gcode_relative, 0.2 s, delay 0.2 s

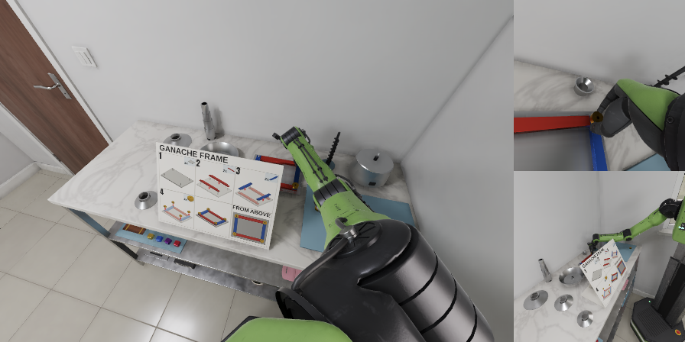R 501 -597 41, 0 0 -100, 9 -100 0, 12, tips 16 29 125, 15 67 125, 7 45 70, -10 42 62. Base. Head -38 48. Camera 112 -49 690, 53 -41 -74, -62 -79 0

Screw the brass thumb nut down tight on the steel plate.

G91 G1 X0.0 Y0.0 Z0.0 A0.0 B0.0 C0.0 S17.4
M100 (thumb) -10.3 0.7 -0.1
M100 (index) 9.6 -2.1 0.0
